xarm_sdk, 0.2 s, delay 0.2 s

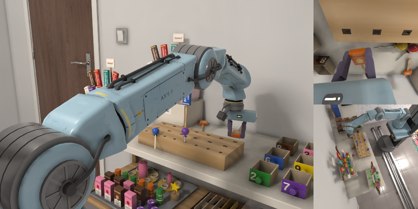R 773 36 61, 1 0 -100, -23 97 0, 33. Base. Camera -94 -319 391, 76 61 -25, 63 -78 1
arm.set_servo_cartesian([772.9, 35.9, 61.2, -179.8, 0.4, -166.6])
arm.set_gripper_position(392)
base.move(0.0, 0.0, 0.0)

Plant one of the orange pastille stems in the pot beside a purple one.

arm.set_servo_cartesian([774.2, 35.4, 75.6, -178.2, 0.0, -165.5])
arm.set_gripper_position(322)
